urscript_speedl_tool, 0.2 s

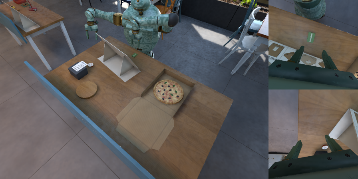R -411 792 1216, -7 94 -32, 97 -1 -24, 80. L 14 781 1102, 0 100 -1, 82 -1 -58, 62. Base. Camera 924, 0 80 60, 100 0 0

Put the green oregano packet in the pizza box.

speedl(in_tool([0.000, 0.000, 0.000, 0.00, 0.00, 0.00]), a=5) # right
rq_move(70) # right
speedl(in_tool([0.000, 0.000, 0.000, 0.00, 0.00, 0.00]), a=5) # left
rq_move(112) # left
set_base([-0.001, -0.033, 0.02])
